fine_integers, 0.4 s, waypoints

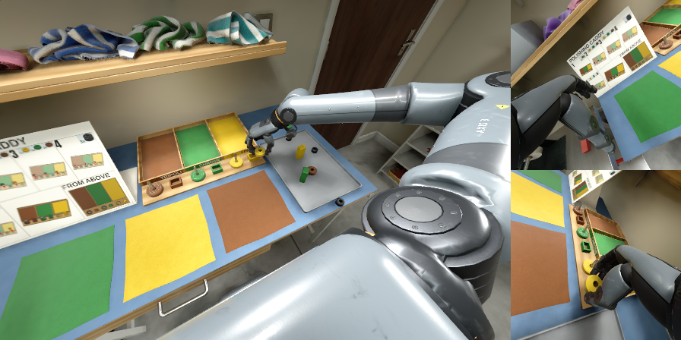R 522 -245 932, -1 1 -100, 61 79 0, 34, tips 17 18 123, 25 67 125, 6 69 125, -14 43 56. L 321 566 1106, 1 0 -100, -100 1 -1, 96, tips 17 13 122, 29 -106 123, 6 -107 125, -18 -107 121. Base. Head -26 52. Camera 118 -33 1392, 56 -27 -78, -44 -90 0
52230,-24536,93229,-10064,-29635,-61,3359,1658,1812,12338,2536,6737,12509,560,6905,12476,-1359,4308,5595,32059,56626,110583,-22095,22299,-94,9600,1691,1272,12194,2906,-10604,12347,560,-10695,12458,-1799,-10700,12100,0,0,0,-4518,9023

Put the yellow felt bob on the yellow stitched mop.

58349,-16564,92063,-9736,-29808,-46,1958,1795,3537,12017,2437,5989,12331,560,6001,12181,-1343,4264,5632,32053,56648,110567,-22098,22304,-100,9600,1691,1272,12194,2906,-10604,12347,560,-10695,12458,-1799,-10700,12100,1,0,-2,-4491,9014
